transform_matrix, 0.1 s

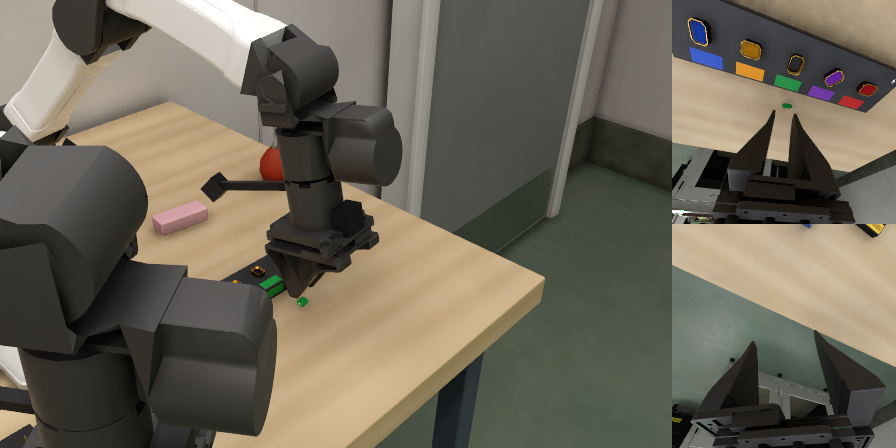R 397 -295 972, -3 2 -100, -5 100 2, 75. L 480 115 882, 16 -8 -98, 48 88 1, 23. Camera 604 -558 1400, -11 84 -54, 99 14 2
right matrix: -0.999 -0.045 -0.027 0.397 -0.046 0.999 0.017 -0.295 0.026 0.018 -0.999 0.972; gripper: 0.075
left matrix: -0.860 0.483 0.165 0.480 0.476 0.875 -0.083 0.115 -0.184 0.007 -0.983 0.882; gripper: 0.023

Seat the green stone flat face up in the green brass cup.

right matrix: -0.998 -0.047 -0.029 0.397 -0.047 0.999 0.017 -0.295 0.028 0.018 -0.999 0.972
left matrix: -0.863 0.478 0.166 0.480 0.471 0.878 -0.079 0.115 -0.184 0.010 -0.983 0.877
